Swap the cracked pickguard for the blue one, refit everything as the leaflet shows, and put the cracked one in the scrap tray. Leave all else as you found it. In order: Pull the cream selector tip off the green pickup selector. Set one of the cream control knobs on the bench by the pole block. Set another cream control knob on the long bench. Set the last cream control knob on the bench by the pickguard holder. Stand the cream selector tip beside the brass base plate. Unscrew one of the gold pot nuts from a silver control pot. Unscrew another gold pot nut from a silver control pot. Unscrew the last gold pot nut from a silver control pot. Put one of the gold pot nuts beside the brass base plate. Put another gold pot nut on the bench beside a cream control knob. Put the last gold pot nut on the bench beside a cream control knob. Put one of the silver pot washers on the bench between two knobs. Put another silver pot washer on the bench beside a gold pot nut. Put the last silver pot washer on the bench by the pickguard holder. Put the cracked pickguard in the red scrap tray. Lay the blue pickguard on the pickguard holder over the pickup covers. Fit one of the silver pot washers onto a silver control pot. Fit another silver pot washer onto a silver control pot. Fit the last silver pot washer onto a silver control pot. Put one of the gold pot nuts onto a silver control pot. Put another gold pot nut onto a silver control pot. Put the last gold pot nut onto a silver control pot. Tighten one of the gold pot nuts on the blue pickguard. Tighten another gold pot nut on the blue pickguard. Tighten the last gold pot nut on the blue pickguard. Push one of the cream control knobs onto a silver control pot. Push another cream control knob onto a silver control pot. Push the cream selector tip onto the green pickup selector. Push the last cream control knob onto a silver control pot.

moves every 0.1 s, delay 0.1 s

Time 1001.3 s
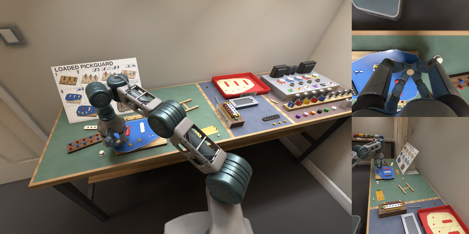C544 R440637359500600500414500551012t500484656i516500656m500515657r485500657e498581339 E497544

Rt500520488i467500476m500466475r534500474
R500502500t500531478i454500458m500454456r546500456
R500504500t500535473i450500448m500449446r551500446
R500506500i450500447m500449445r551500445
R500508500t500535473i450500447
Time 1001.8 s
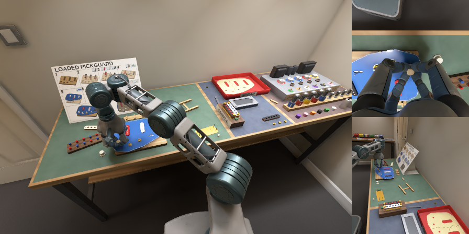C544 R439638359499600501414499551011t500484655i515500656m500514656r486500656e498582339 E497544

R500509500
Rt500536471i450500449
hold
hold
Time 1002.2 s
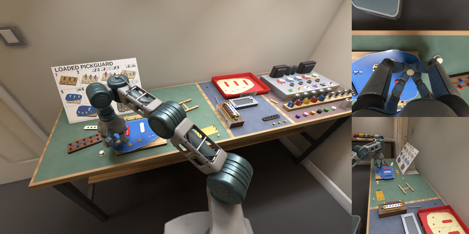C544 R439638359499600501414499551010t500485655i515500656m500514656r486500656e498582339 E497544

R500511501
R500512501
hold
hold
R499506501t500520488i469500479m500468478r531500478
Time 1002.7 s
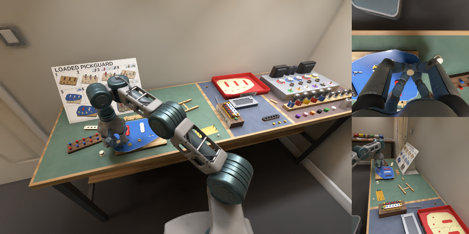C544 R439638360499600501414499551010t500485655i515500656m500514656r486500656e498583340 E497544

R499501500t500499500i500500499m500499500r499500500
R500500500t500498500i502500500m500502500r498500500
R500499500t500496500i504500500m500504500r496500500
R500494500t500494500i506500500m500509500r491500500
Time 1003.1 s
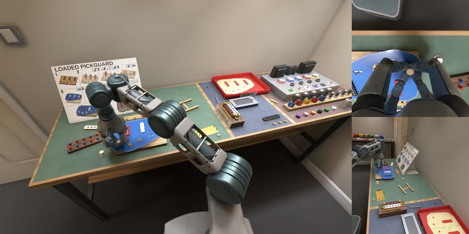C544 R440637359500600500414500551017t500481656i519500656m500517657r483500657e499581339 E497544

R499486500t500491501i508500501m500511500r490500500
R499477499t500494502i506500501m500508501
R495473497r496500501
R480477490
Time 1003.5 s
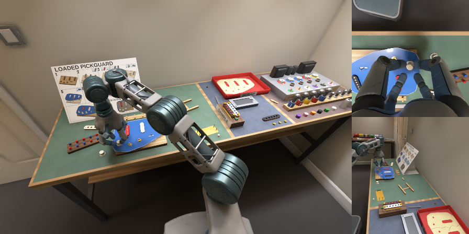C544 R439629359500600500414500551034t500473657i525500657m500526657r474500657e498573336 E497544

R464486483
R458503480
R463518482
R478528490
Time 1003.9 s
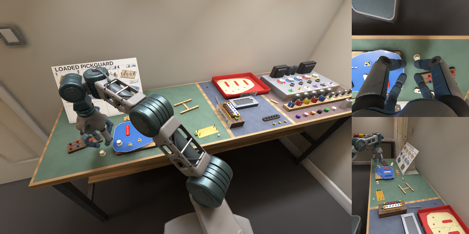C544 R423629351500600500414501551034t500473657i526500657m500527658r473500658e485572331 E497544

R492530496
R500520500
hold
hold
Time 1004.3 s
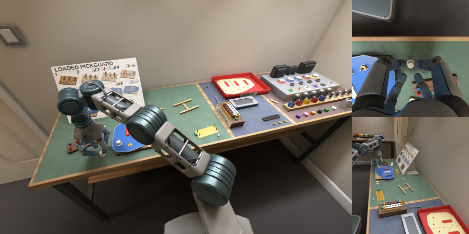C544 R421638350500600500414500551034t500473657i526500657m500527658r473500658e484581333 E497544

hold
hold
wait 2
R500506500
R500511499500501500500
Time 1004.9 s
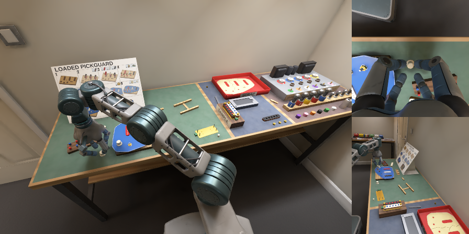C544 R421638350500600500414500551034t500473657i526500657m500527658r473500658e484582333 E497544

R500513499
R501512499
R500510500
R500507501
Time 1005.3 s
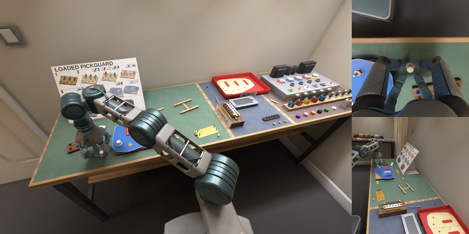C544 R421643350500600500414500551034t500473657i526500657m500527658r473500658e484587334 E497544

hold
hold
hold
Rt500505500i496500501m500494500r506500500
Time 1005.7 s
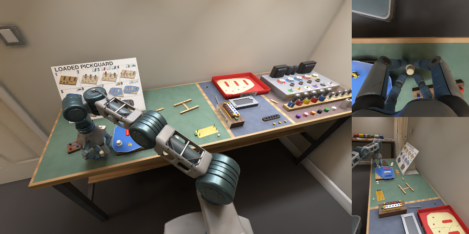C544 R421644350500600500414500551034t500473657i526500657m500527658r473500658e484588334 E497544

hold
Rt500505500i495500500r506500500
Rt500505500i494500500m500494500r506500500
Rt500505500i494500500m500494500r506500500
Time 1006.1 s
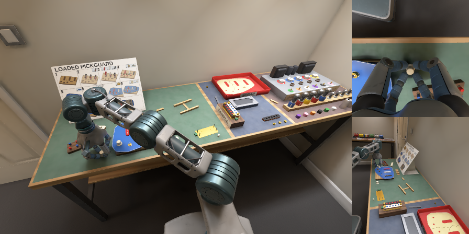C544 R421644350500600500414500551022t500479658i521500658m500521658r480500658e484588334 E497544

Rt500505500i495500500m500494500r506500500
Rt500505500i494500500m500494500r506500500
Rt500506497i490500495m500490495r510500495
Rt500516490i474500484m500475484r525500484
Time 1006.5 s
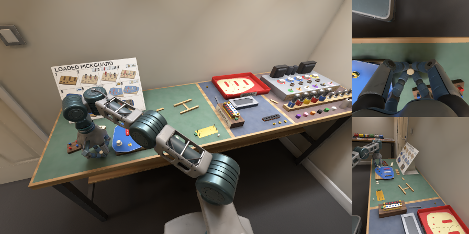C544 R421644350500600500414500551015t500483658i517500659m500517659r483500659e484588334 E497544

Rt500525482i462500470m500462470r538500470
Rt500526482i460500468m500460468r540500468
Ri461500469
hold
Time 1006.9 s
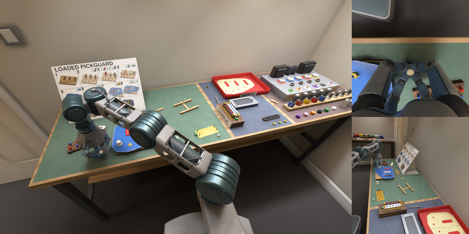C544 R421644350500600500414500551011t500485656i515500657m500515657r485500657e484588334 E497544

hold
R500492500
R502482500
R508473502
R517470506
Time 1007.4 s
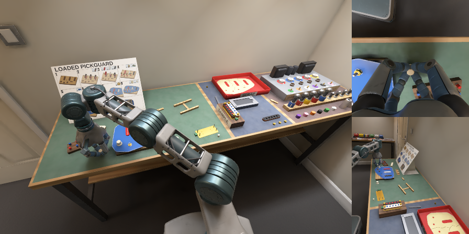C544 R422639350500600500414500551011t500485656i515500657m500515657r485500657e485581333 E497544

R530478510
R541488514
R547494517
R546497516
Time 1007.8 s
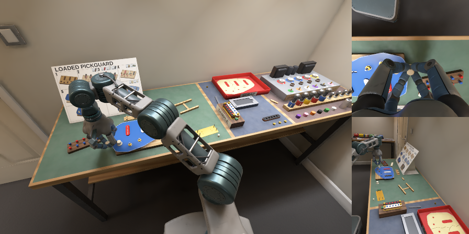C544 R436631355500600501414499551011t500485656i515500657m500515657r485500657e499575335 E497544

R539499513
R531499510
R517500505t500524484
R506500502
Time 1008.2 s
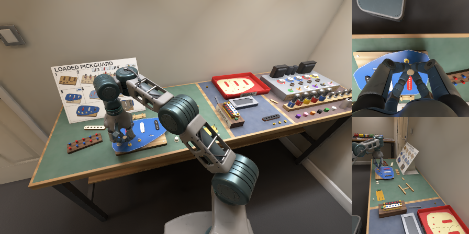C544 R451630360499600501414499551011t500485656i515500657m500515657r485500657e509574337 E497544

hold
hold
hold
hold
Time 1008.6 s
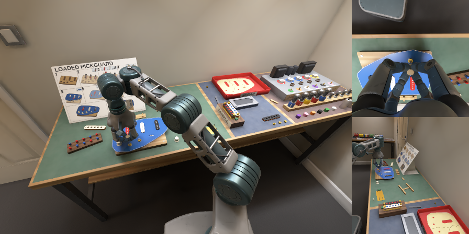C544 R452630360500600500414500551011t500485656i515500657m500515657r485500657e509574337 E497544

hold
R500501499
R500502497
R501503496
R501503496
R500504496
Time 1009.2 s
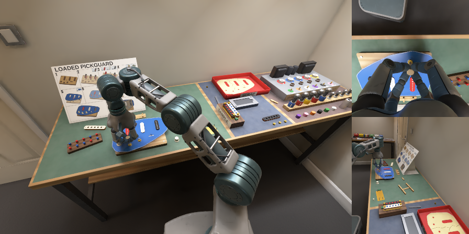C544 R452631359500600500414500551011t500485656i515500657m500515657r485500657e510575337 E497544

R500505497
R501505499
R501505500
R500505500t500524485m500461468r539500468
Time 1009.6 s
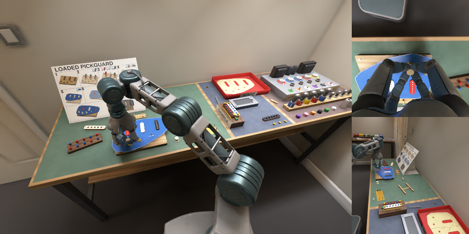C544 R452633358500600500414500551011t500485656i515500657m500515657r485500657e510577337 E497544

R500505500
R500506500
R500506500
R500505500
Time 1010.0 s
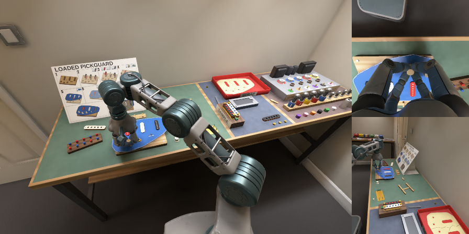C544 R452636358500600500414500551011t500485656i515500657m500515657r485500657e510580337 E497544

R500505500e503505498
R500504500e504503497
hold
R500502500
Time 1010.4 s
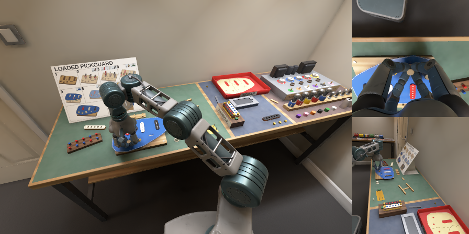C544 R452637358500600500414500551011t500485656i515500657m500515657r485500657e511580337 E497544

hold
hold
R500504500t500533476i451500451m500451450r549500450
R500506500t500535473i449500446m500449445r551500445
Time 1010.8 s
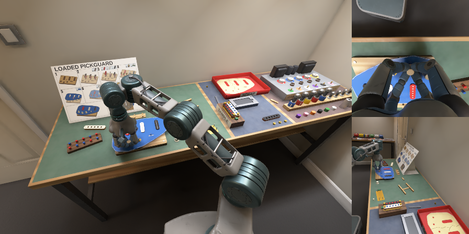C544 R452637358500600500414500551011t500485656i515500657m500515657r485500657e511581337 E497544

R500508500t500535472i449500444m500449443r551500444
R500509500
hold
Rt500537470i449500446m500449445r551500445
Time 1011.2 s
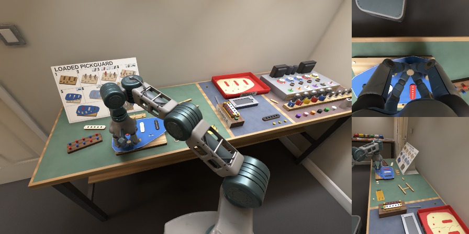C544 R452637358499600501414499551010t500485656i515500656m500515657r486500657e511582337 E497544

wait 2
R500504500t500520487i468500477m500468477r532500477
R500501500t500499500i500500499m500499500r499500500
R500500500t500498500i502500500m500502500r498500500
R500499500t500496500i504500500m500504500r496500500
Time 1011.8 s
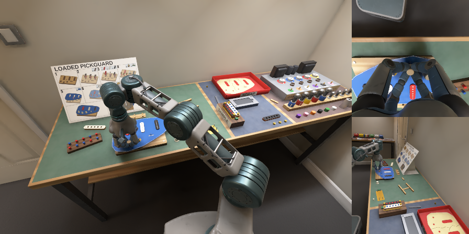C544 R452637358500600500414500551015t500482656i517500657m500516657r483500657e511581337 E497544

R500493500t500492500i508500500m500509500r491500500
R500485500t500490501i510500500m500511500r490500500
R502475500t500494501i507500500m500508500r493500500
R508469501m500503500
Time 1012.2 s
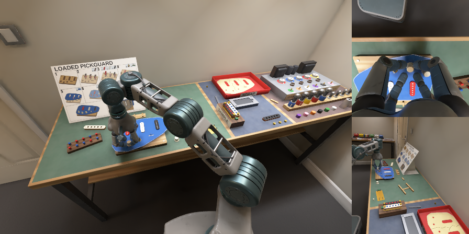C544 R452631358500600500414500551034t500473657i526500657m500526657r474500657e511574336 E497544

R525473504
R543482507500501500500
R554492509
R557498509500501500500
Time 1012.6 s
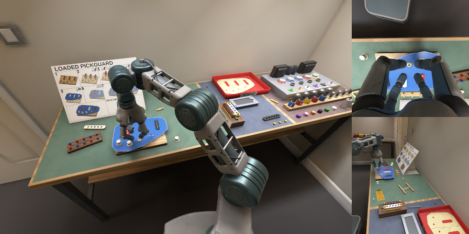C544 R468622361499600501415499552034t500474657i527500657m500526657r474500657e525566333 E497544

R557501509499501499500e545499493
R557501509499502499500e545498489
R557501508e543499488
R557501508e542499487
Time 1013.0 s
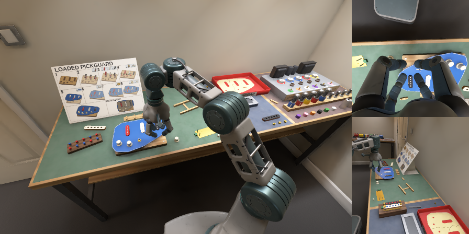C544 R493623364500600500416500554034t500474657i527500657m500526657r474500657e544567329 E497544

R557500509500501500500
R557500509500502500500e536498487
R556500509e534498487
R556500509499501499500e532497486
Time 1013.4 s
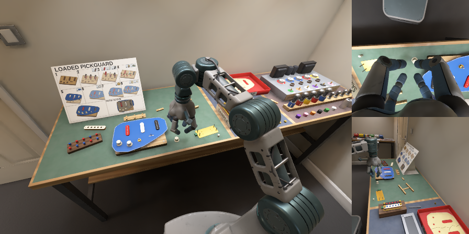C544 R518623368499600501417499555034t500474657i527500657m500526657r474500657e560567323 E497544

R556500509499502499500e530499488
R556500509e529499489
R557501509500501500500
R556504508500501500500
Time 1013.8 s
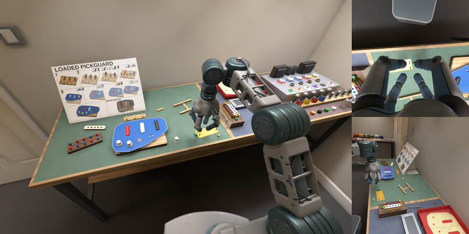C544 R542623372500600500418500557034t500474657i527500657m500526657r474500657e574566318 E497544

R550514508
R540526507500501499500
R523533504500502499500e508533493
R507532501e500533490
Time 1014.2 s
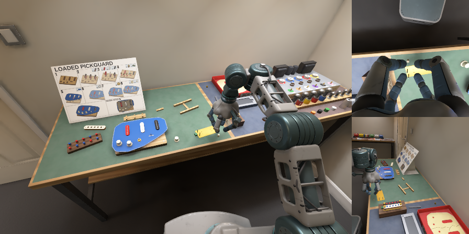C544 R559633374500600499419500558034t500474657i527500657m500526657r474500657e581576317 E497544

R499520499
R499508501501500500500
R500500500
hold
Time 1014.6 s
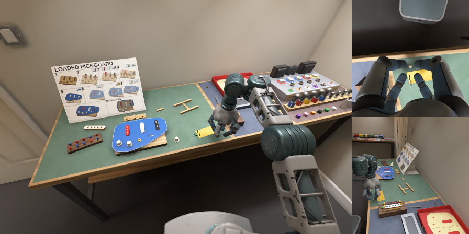C544 R560638374500600500419500559034t500474657i527500657m500526657r474500657e581582316 E497544

hold
hold
R500500500
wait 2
R500506501t500504500i496500500m500496500r504500500
R500511502
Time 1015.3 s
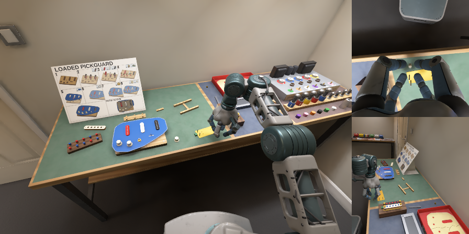C544 R560639374500600500419500559032t500474657i526500657m500526657r474500657e581583316 E497544

R500513501t500504500m500496500r504500500
R500512500500499500500t500503499i495500498m500494498r505500498
R500510500t500513493i479500489m500479489r521500489
R500507501t500504498i493500497m500493497r507500497
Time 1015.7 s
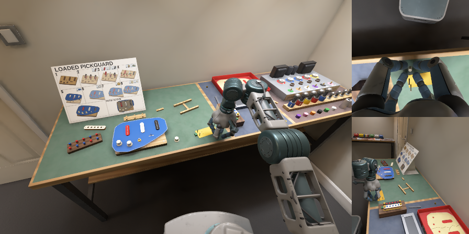C544 R560644375500600500418500558017t500481655i518500655m500517655r482500655e581588316 E497544

Rt500510495i484500492m500484491r517500491
Rt500514492i480500487m500479486r521500486
Rt500510495i485500491m500484491r516500491
Rt500504498i491500495m500493496r509500495
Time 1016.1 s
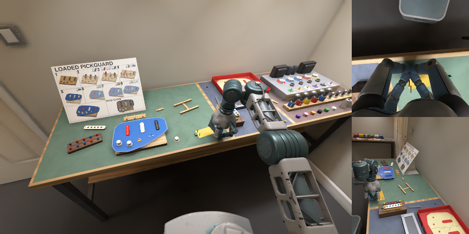C544 R560644375500600500418500558000t500488652i510500651m500507650r491500651e581588317 E497544

Rt500500501i497500499m500500501r503500499
Rt500497502i502500501m500505503r497500501
Rt500495503i506500503m500510505r494500503
Rm500508504
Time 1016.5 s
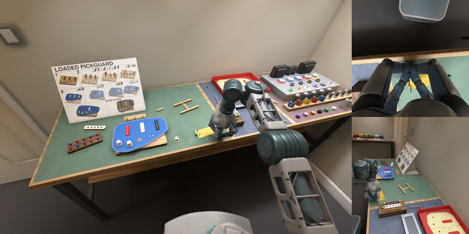C544 R560644375500600500418500558007t500485654i512500652m500511653r488500652e581588317 E497544

Rt500499501i503500502m500502502r498500502
Rt500501500i500500501m500498500
Rt500502499i497500499m500496498r503500499
Rt500500502i502500503m500501503r498500503
Ri502500503r498500503
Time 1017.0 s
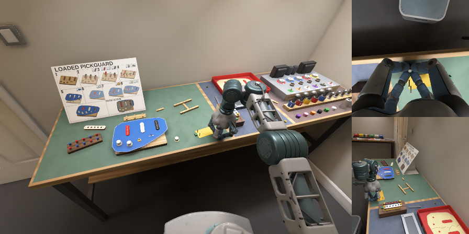C544 R560645375500600500418500558009t500484655i514500654m500513654r487500654e581589317 E497544

Rt500500502i501500503m500501503r499500503
Rt500503501i498500501m500497501r502500501
Rt500504500i496500500m500496500r504500500
Rt500505500i496500500m500495500r504500500
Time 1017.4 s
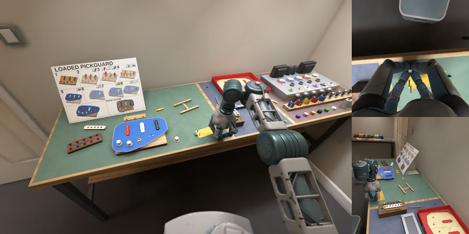C544 R560645375500600500418500558008t500486658i515500657m500513658r486500657e581589317 E497544

Rt500501500i496500500m500499500r504500500
Rt500503498i496500498m500494497r504500498
Rt500508495i489500493m500487492r511500493
Rt500512493i483500489m500481488r517500489
Rm500482489
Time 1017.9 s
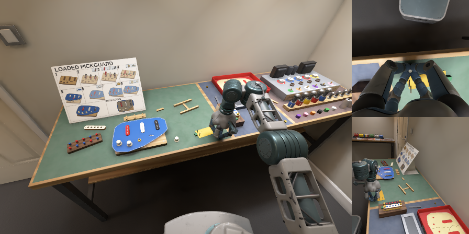C544 R560645375500600500418500558005t500487657i513500657m500511657r488500657e581589317 E497544

Ri484500491
hold
R500498500
R498489500
R493481500
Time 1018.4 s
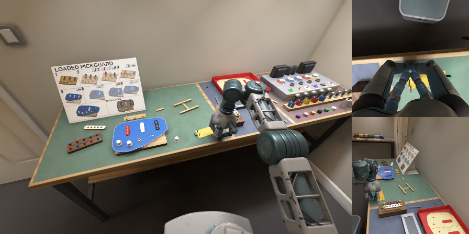C544 R559643375500600500418500558004t500487657i512500656m500511657r489500656e581587316 E497544

R475482500500499500500
R456488500
R444493500500499500500
R441495499500498500500
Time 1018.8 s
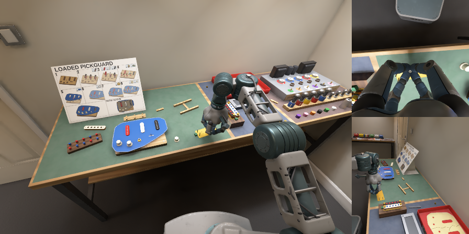C544 R543637375500600500418500557004t500487657i512500656m500511657r489500656e573581319 E497544

R441495499
R441495500500498500500
R441496500
R441496499501498500500
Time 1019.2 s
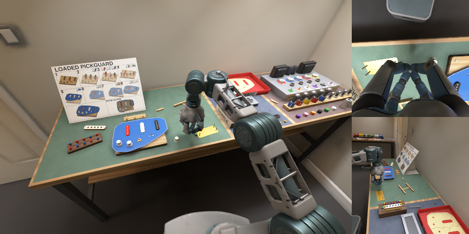C544 R517635375500600499416501554004t500487657i512500656m500511657r489500656e559578325 E497544

R441495499501498500500
R441495500
R441496500500498501500
R442496499
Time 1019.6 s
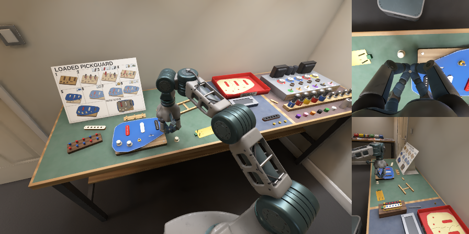C544 R491633375500600499415501552004t500487657i512500656m500511657r489500656e543576331 E497544

R450496499
R460497499501499500500
R478497500
hold
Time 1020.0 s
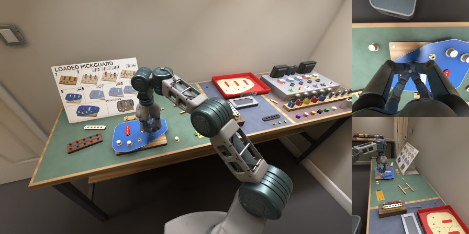C544 R474632374501600499414501551004t500487657i512500656m500511657r489500656e531575335 E497544

R500499501
R500500500
hold
hold
